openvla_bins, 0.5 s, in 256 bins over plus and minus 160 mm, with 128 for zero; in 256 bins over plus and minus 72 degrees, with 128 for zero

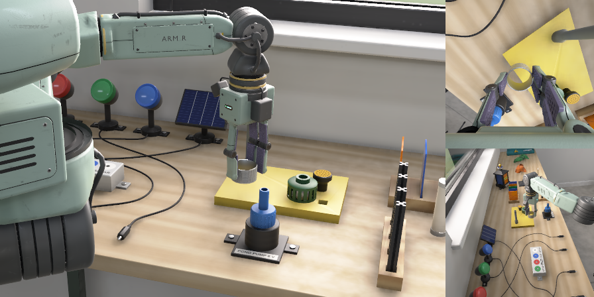R 40 30 1170, -2 91 41, 76 -25 60, 46. Base. Camera 576, 2 -92 -40

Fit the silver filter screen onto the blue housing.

144 115 42 128 128 128 96 128 128 128
